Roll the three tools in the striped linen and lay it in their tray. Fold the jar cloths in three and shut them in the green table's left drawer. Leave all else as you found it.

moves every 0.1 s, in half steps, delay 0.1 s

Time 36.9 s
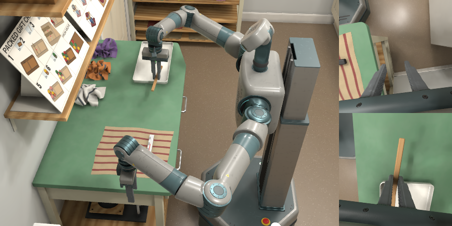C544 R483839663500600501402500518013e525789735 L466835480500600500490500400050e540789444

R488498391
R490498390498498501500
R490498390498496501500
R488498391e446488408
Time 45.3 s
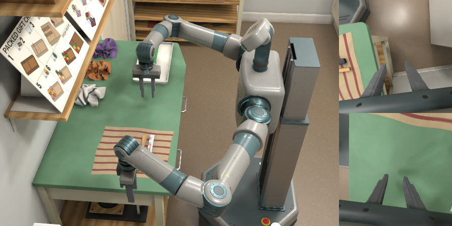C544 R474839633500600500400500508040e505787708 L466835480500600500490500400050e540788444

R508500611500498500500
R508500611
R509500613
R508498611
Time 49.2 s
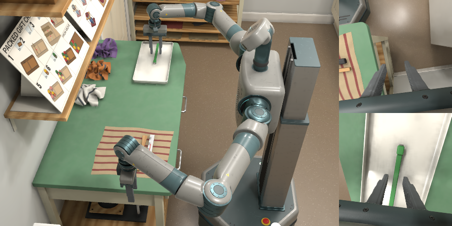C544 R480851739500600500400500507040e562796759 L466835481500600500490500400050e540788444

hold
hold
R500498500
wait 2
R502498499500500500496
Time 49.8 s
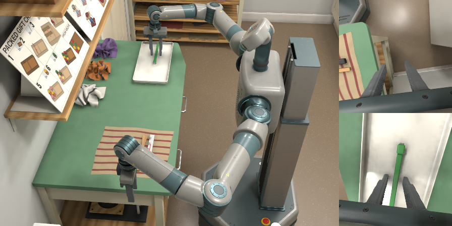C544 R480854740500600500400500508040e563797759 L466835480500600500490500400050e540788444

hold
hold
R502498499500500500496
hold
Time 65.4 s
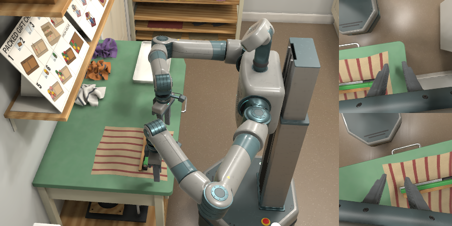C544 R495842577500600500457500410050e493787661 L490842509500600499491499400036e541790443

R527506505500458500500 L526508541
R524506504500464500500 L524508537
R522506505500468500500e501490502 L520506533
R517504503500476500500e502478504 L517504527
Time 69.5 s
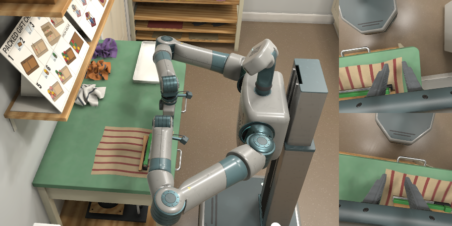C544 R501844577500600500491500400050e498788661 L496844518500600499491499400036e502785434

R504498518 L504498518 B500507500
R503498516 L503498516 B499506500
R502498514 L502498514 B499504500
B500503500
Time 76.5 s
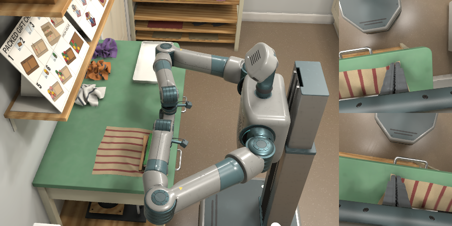C544 R501855574500600500491500400002e498796657 L496855523500600500491500400002e495791439

R500498500500500498500 L502498500500500498500
R500494500500500496500 L500494502500500496500
R496486500500502494500 L496486502498500494500
R494478502498502492500 L494478502498500492500
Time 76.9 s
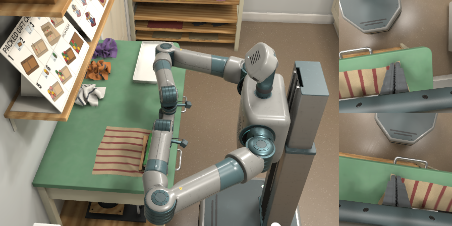C544 R501855574501600500491500400002e498796658 L496855523501600500491500400002e495791439

R490470502498500490500 L490472502498500488500
R486468504498500486500 L488468504498500486500
R484468502498500482500 L484468504498500482500
R482470504498500480500 L482468504498500480500
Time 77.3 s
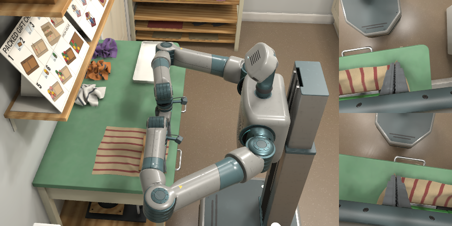C544 R499850574507600499491500400002e498794658 L494850523508600499491499400002e494789440

R480470502498500478500 L478472504498500478500
R478472504498500478500 L478474504498500478500
R476476504498500476500e498484492 L476476502498500478500
R474480504498500476500e496472488 L474478504498500476500
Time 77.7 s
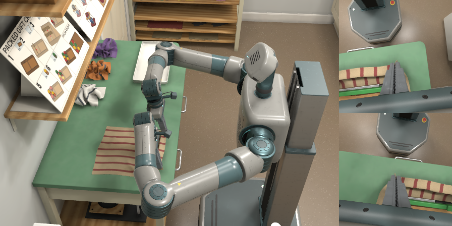C544 R495845574521598498490500400002e497794657 L490845524521598498490500400002e493788443

R472480504498500476500e494480484 L472480504496500476500
R470482502496500478500e494482482 L472484504496500476500e482488536
R470488504496500478500e494484480 L472488504496500476500e484480534
R468490504498500478500e492488476 L470490504498500476500e486472536
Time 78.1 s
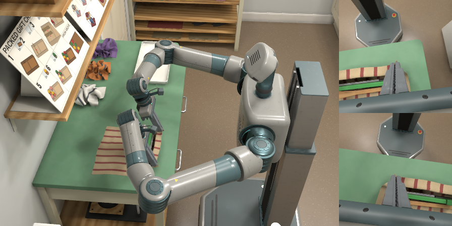C544 R490841575536593496491500400002e497790655 L485842524536593496490500400002e490787448

R470494504498500476500e490490470 L468492504498500478500e484472542
R470498504498500476500e488488466 L468498504498500478500e483474546
R468500506498500478500e488486464 L468500504496500478500e483482548
R468502504498500480500e488488458 L470504504496500480500e481496548
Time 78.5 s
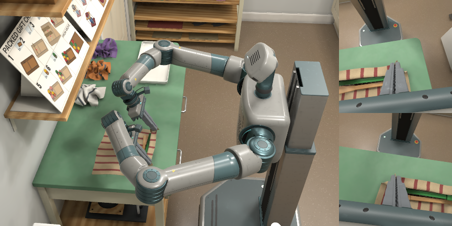C544 R484841575550586495491500400002e495787650 L479841525550586495490500400002e487782455

R470506504498500480500e489490454 L470506504498500480500e479500552
R472510504498500480500e487494450 L470510504498500480500e481504554
R472514504498500482500e487500448 L470514502498500482500e479510556
R472516504498500484500e487506446 L474516502496500484500e481512556
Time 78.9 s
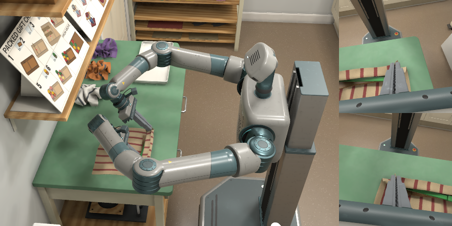C544 R478842576562578494491500400002e493785643 L473842525562578494490500400002e484781463

R476516504498500486500e489514450 L478516502498500486500e483512550
R482514502500500488500e491520454 L482512504498500488500e487512546
R488512502500500492500e492518462 L486510502498500492500e490512536
R492508502500500494500e492512468 L492508502498500494500
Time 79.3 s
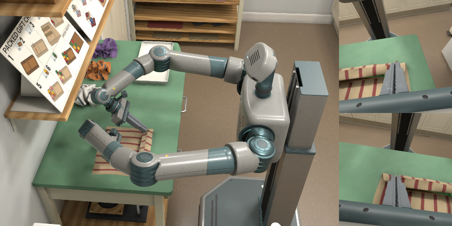C544 R473845576569572493491499400002e491786635 L468845526570571493491500400002e482783472

R496504502 L496506500
hold
hold
L502504500
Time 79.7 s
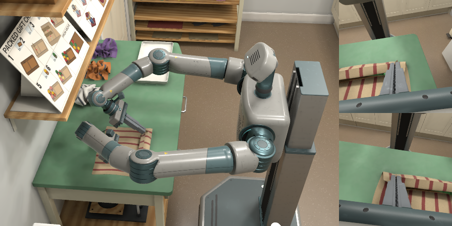C544 R471846576572570493490500400002e491787632 L466845526572569493491500400002e481784475

hold
hold
hold
R502500500
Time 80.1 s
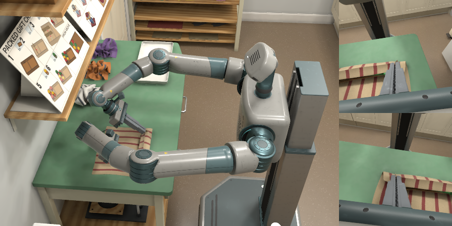C544 R471846576571570493491500400002e491787632 L466845526572569493491500400002e481784475

hold
hold
R496504500500500500538 L498506498500500500538
R490508502 L494506498
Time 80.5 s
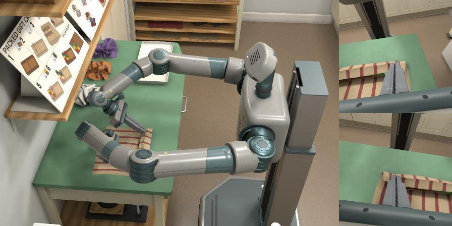C544 R471846576571570493490500400002e491787632 L466845526572569493491500400002e481784475

L494506498
hold
R502498500500500500500
hold
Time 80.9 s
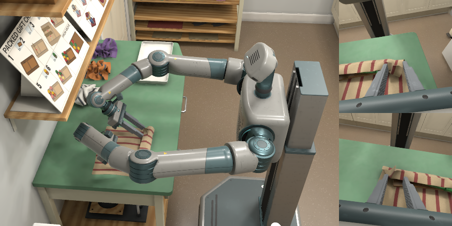C544 R470847577572569493491500400040e490788631 L465846526572569493491500400040e481785476

hold
hold
R496496504500500504496 L496496500500500506496
R488490506500500510500 L488492500500500510500
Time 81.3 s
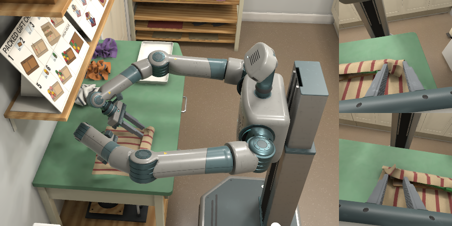C544 R469847576572569493490500400040e490788630 L465846526572569493491500400041e481785476

R480484508502500518500 L478486500500500516500
R472480510502500522500 L470484500502500522500
R464480512504500528500 L460484500502500530500
R458482514504500534500 L454486501504500536500
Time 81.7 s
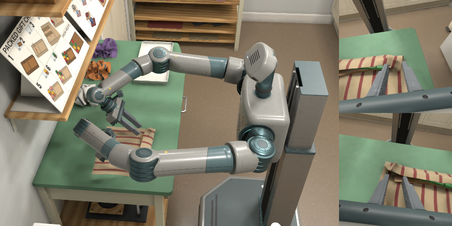C544 R465845578564577494490500400036e491784632 L460845526564576494491500400037e481782475

R456488511504500538500 L454490503504502538500
R456492511504500538500e512458522 L454492503504502538500e512466484
R456498509504500538500e512462522 L456496503504500538500e512468482
R456498509504500538500e514464522 L456498503504500538500
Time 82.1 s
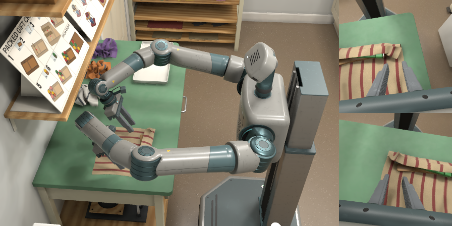C544 R457843580545589496491500400036e493777636 L451843526545589495490500401037e483776471

R458500510502500540500 L456500505504500538500
R458498510502500540500 L456498505506500538500
R456498511504500538500 L454500505506500538500
R450500509504502538500 L452500505504500538500
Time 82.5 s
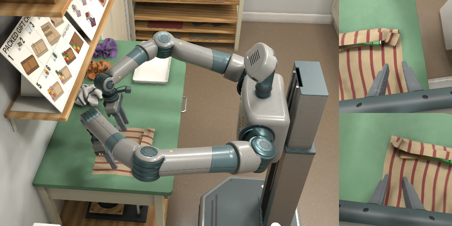C544 R448843582522598498491500400036e495770641 L443844527523597497490500400037e485771467

R440506511504502534500 L442506507504500534500
R434512513502500528500 L434512507504500530500e496502506
R438518511500500518500 L436518507
R446520507 L446518505500500510500
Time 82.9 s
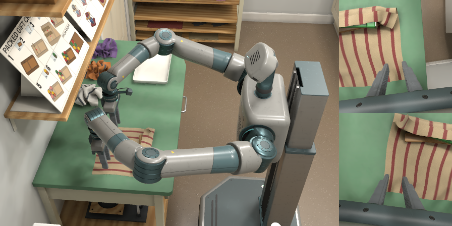C544 R437845584503600500490500400036e497767643 L432845528503600500490500400037e486769464

R460516506500500504500 L460516504
R472510504 L472510504500500502500
R488504502 L486506502
R496502502
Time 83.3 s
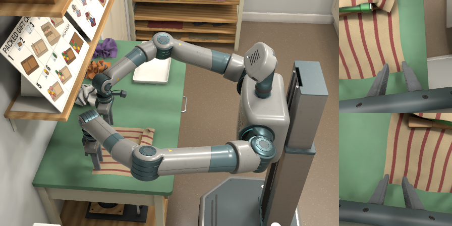C544 R430848585500600500490500400036e495771640 L425848529501600500490500400037e484772468

hold
hold
hold
R498500504500500500487 L496500498500500500487
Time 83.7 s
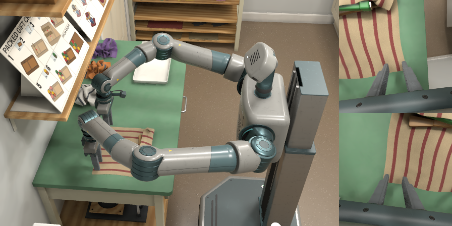C544 R430848585500600500490500400036e495771640 L424849529500600500490500400037e484772469

R494504510 L490502494
R486508516 L482508492
R482512522 L476510488
R480516522 L474516488
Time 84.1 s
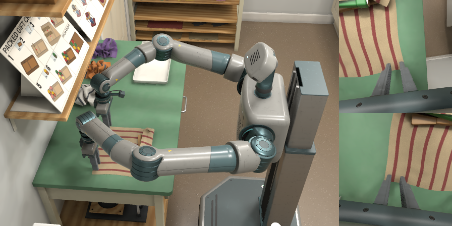C544 R428850587500600500490500400023e494772640 L422850527501600500490500400024e484773469

R482520520 L476518488
R490522514 L486520494
R496518508 L494516496500500502500
R500510502 L500510500
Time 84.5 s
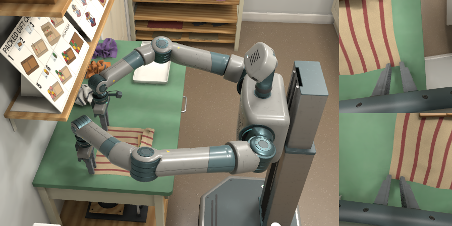C544 R424854590500600500490500400023e494775639 L418853526501600500490500400024e483776471

hold
hold
hold
hold
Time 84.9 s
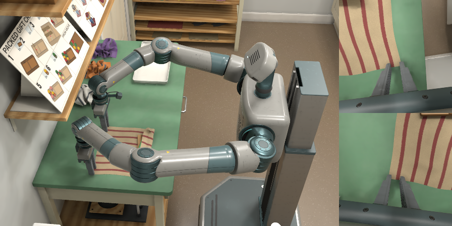C544 R424854590500600500490500400023e493776639 L417854525500600500490500400024e483777471

R504500500 L502500500
R504502500 L502502500
R502504502 L502504500
R502504502 L502506500
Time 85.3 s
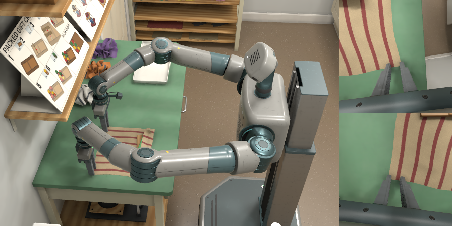C544 R424855590500600500490500400023e493776639 L417855525500600500490500400024e483777471

hold
hold
R502504500500500500497 L502506502498500500497
R502506498 L504504502498500500496
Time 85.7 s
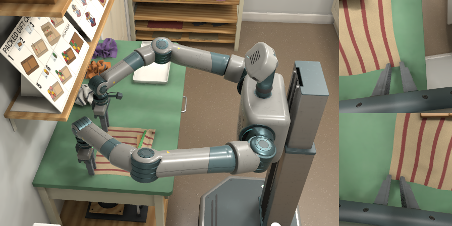C544 R424855590500600500490500400023e493777639 L417855526500600500490500400022e483778471

R502506496500500500497 L504504504498500500497
R502504494 L504504504
R502504494500500500497 L502504504500500500497
R502504492 L504504506
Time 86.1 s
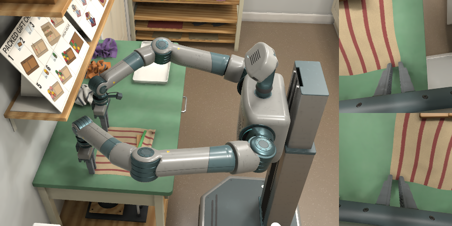C544 R424855589500600500490500400015e493777639 L418855526500600500490500400015e482778472

R502504492500500500497 L504504506500500500497
R502504492 L504504508
R502504492500500500497 L504504506500500500497
R500504492 L504504508
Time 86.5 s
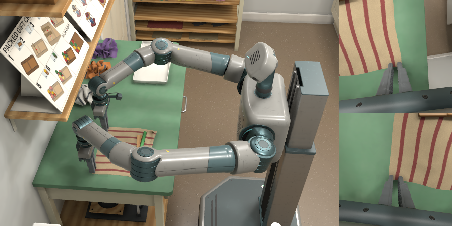C544 R424855588500600500490500400009e493777638 L418855527500600500490500400007e482778472

R502504492500500500497 L502504506500500500497
hold
hold
hold
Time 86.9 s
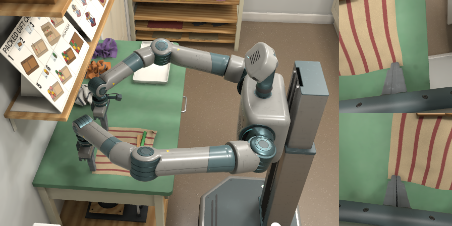C544 R424855588500600501490501400000e493777637 L418855528500600499490499400000e482778473

hold
hold
hold
hold
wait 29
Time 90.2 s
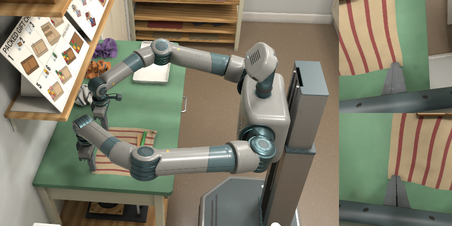C544 R424855588500600501490501400000e493777637 L418855528500600499490499400000e482778473

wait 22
R502494498
R502488496
R504476496
R504466498
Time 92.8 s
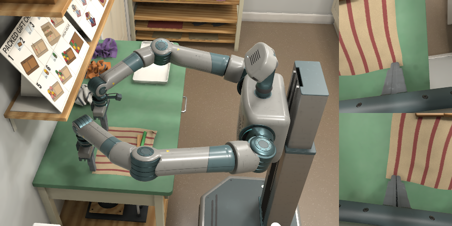C544 R424854587500600500490500400001e493776637 L418855528500600500490500400000e482778473

R504464500
R504472500498500500500
R504484500
hold
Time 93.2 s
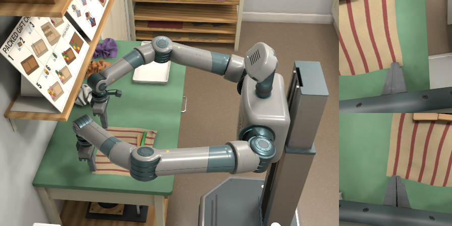C544 R425848587500600500490500400001e493774637 L418855528500600500490500400000e482778473

hold
R502498500
hold
R502498500500500500540
R512496498500508500540
R524492494500516500540
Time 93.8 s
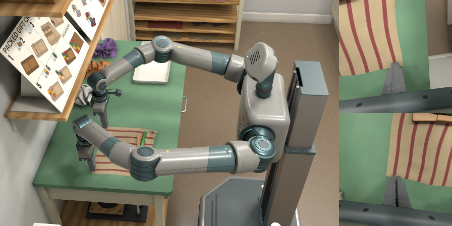C544 R425848587500600500490500400018e494773637 L418855528500600500490500400000e482778473

R542488488500526500540
R552484485500534500540
R560480483500540500500
R562482481500540500500
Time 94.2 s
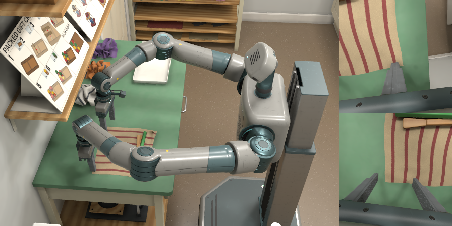C544 R431846585500600500476500403095e495770641 L418855528500600500490500400000e482778473

R560482479500540500500
R556486477500542500500e510470504
R552488473500542498500
R548490471500542498500
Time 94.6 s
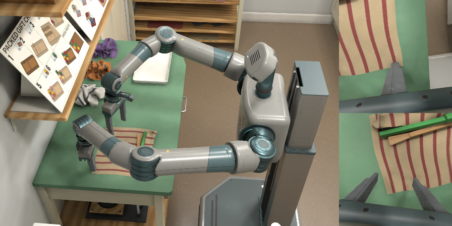C544 R441843581499600500452500412095e498764644 L418855528500600499490500400000e482778473

R542492466498540498500
R540496466498540500500
R540496466500540500500
R540496466500542500500
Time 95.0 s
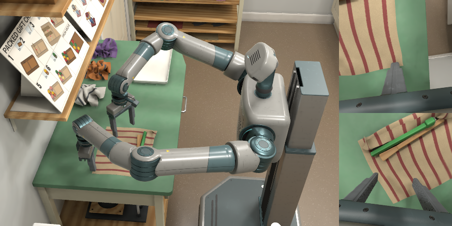C544 R449842575499600500431500428095e499760643 L418855528500600500490500400000e482778473

R538496466500542498500
R538496466498540498500
R538496464498540500500e502480476
R538494466500540500500e504476474
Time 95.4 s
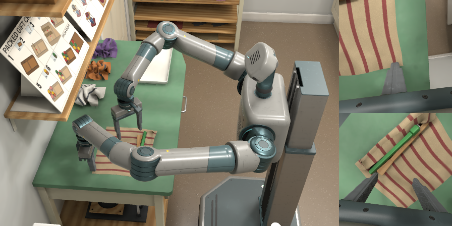C544 R456842569500600500414500448095e499756640 L418855528500600500490500400000e482778473

R540496466500542500500e504476472
R538496466500542500500
R540498464498540500500
R540498464498540500500
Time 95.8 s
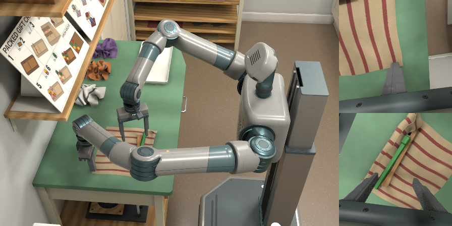C544 R463841562500600500404500473095e500751635 L418855528500600500490500400000e482778473

R542504462500540500500
R542510462500540500500
R538512468500534500500
R530510476498526500500
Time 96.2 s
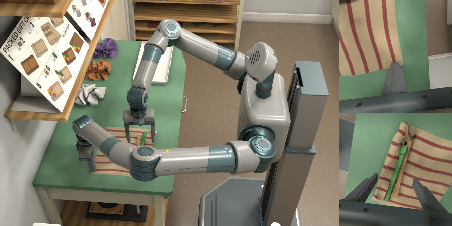C544 R470842555499600500400499498095e501747629 L418855528500600500490500400000e482778473

R518506488
hold
R504500500500502500500
R502500500
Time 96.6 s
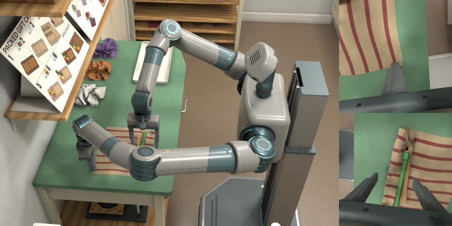C544 R474844552499600500400499509095e502746627 L418855528500600500490500400000e482778473

hold
R500498502500500500460 L502502502500500500540
R502496504500500498460 L504492502
R502494508500500498460 L506478502
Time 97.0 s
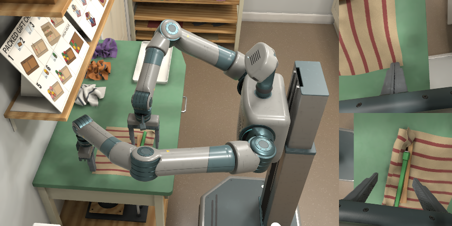C544 R474844552499600500401499510090e502746626 L418855528500600500490500400015e482778473

R504494516500500500481 L514460502500506500500
R508492522 L526450498500514500500
R508492528 L540454494500524500500
R508494532e506496528 L550466491500532500500
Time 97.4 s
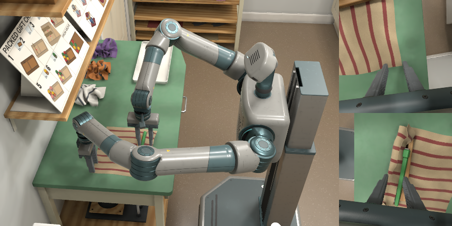C544 R474843554500600500401500510040e502745629 L420849528500600500487500401040e483775471

R506496534e508496530 L556476489500538500500
R508496534e508498530 L558480489500540500500
R508496534e506500530 L560482489500540498500
R508496534e506500530 L560484491500540498500
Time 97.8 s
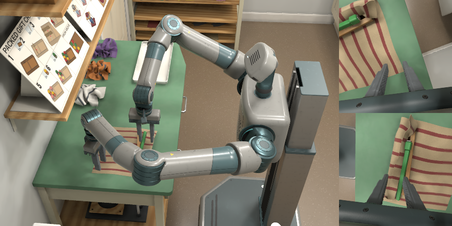C544 R475842560500600500401500510040e504744634 L429844526499600500465500406040e486772463

R508496532e506500528 L558484493500540498500
R506496530e506502526 L554486495500540498500
R506498526e504504524 L550490499500540498500
R506498524e504504522 L546494501500540500500
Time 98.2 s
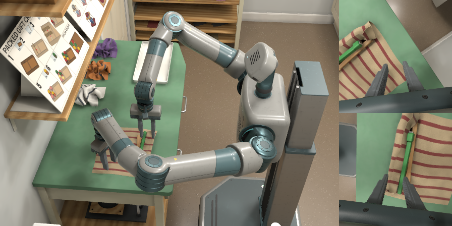C544 R476842565500600500401500510040e505743639 L439842524500600500443500418040e489770456

R506500522e502504518 L544496503500540500500
R504498520e502504518 L544498503500538498500
R504498520e502504518 L542498502498538498500
R506500520e504504516 L542498504498540498500
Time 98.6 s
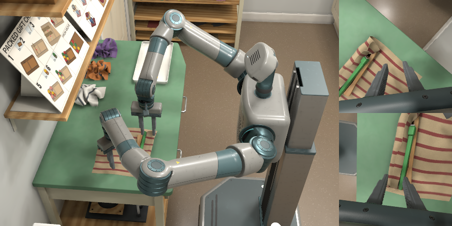C544 R477842569500600500401500510040e506743643 L447841524500600500424500435040e491769452

R506500520e504504516 L540496504500540500500
R506498520e504504516 L542496504500540500500
R504498520e504502516 L542496502500538500500
R506500520 L542498504500540498500
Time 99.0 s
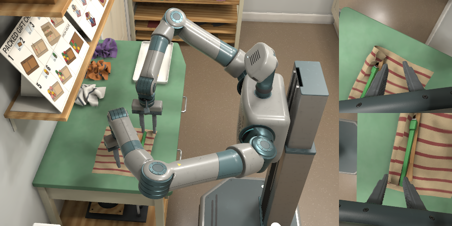C544 R477842573500600500401500510040e507743646 L454841524499600500410499456040e493770449

R506500518 L540498504500540498500e504500492
R506498518 L540498504500540498500e504500492
R504498520 L540498504500540500500e504500492
R504498520 L540498504500538500500
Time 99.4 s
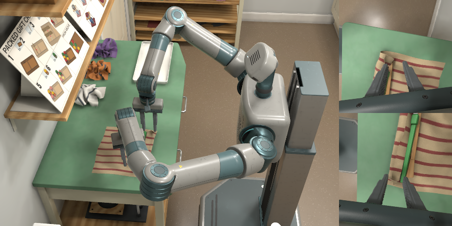C544 R478842576500600500401500510040e509743649 L461841525500600500402500480040e494769447

R504500518 L536498502500534500500
R506500514 L532498502500528498500
R504500512 L526498502500522498500
R504498508 L520498502500516500500
